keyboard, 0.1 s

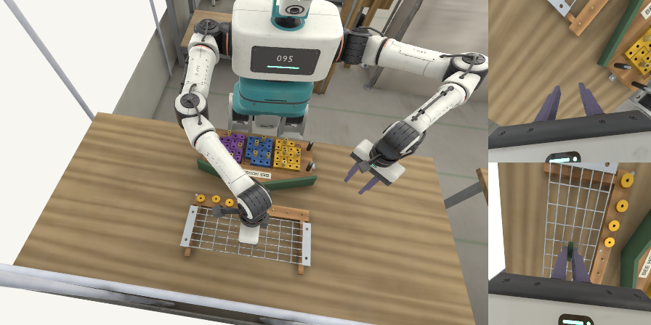R 43 809 216, 0 100 0, 14 0 99, 12. L 386 751 362, 0 100 0, -67 0 75, 46. Base. Camera 878, 3 87 50, 100 -4 0

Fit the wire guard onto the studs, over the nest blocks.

R> d3 r18 w18 x12
